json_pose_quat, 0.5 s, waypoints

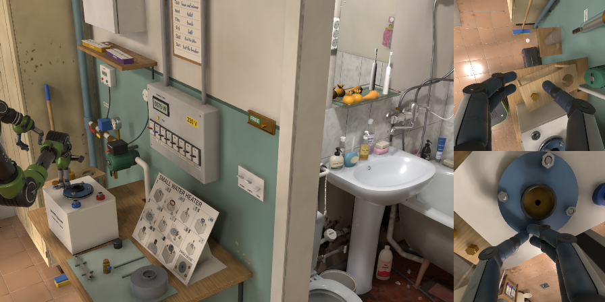R 524 137 237, -1 -1 -100, -61 -79 1, 0, tips 0 -9 145, 12 5 145, -12 7 146. L 550 440 322, 31 14 -94, 87 -44 22, 42, tips 0 30 146, 12 -28 146, -12 -29 147. Base. Camera -408 -1610 1207, 68 62 -40, 67 -74 1
{"right": {"position": [0.524, 0.137, 0.237], "rotation": [0.005, 0.946, -0.323, -0.002], "gripper": 0.000, "thumb": [0.000, -0.009, 0.145], "index": [0.012, 0.005, 0.145], "middle": [-0.012, 0.007, 0.146]}, "left": {"position": [0.550, 0.440, 0.322], "rotation": [0.025, 0.831, 0.529, 0.173], "gripper": 0.042, "thumb": [0.000, 0.030, 0.146], "index": [0.012, -0.028, 0.146], "middle": [-0.012, -0.029, 0.147]}, "base": [0.000, 0.000, 0.000]}

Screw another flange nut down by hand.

{"right": {"position": [0.524, 0.137, 0.239], "rotation": [0.001, 0.948, -0.319, -0.001], "gripper": 0.011, "thumb": [0.000, -0.015, 0.146], "index": [0.012, 0.014, 0.147], "middle": [-0.012, 0.013, 0.147]}, "left": {"position": [0.550, 0.440, 0.321], "thumb": [0.000, 0.030, 0.145], "index": [0.012, -0.029, 0.146]}}
